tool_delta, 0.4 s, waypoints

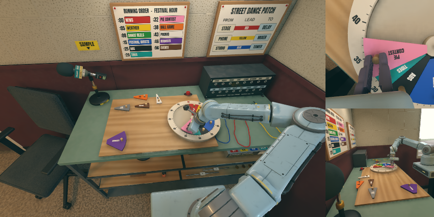R 156 634 491, -40 90 19, 45 1 90, 12. Camera 701, 0 71 71, 100 0 0

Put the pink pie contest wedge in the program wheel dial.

R493500508500500500488
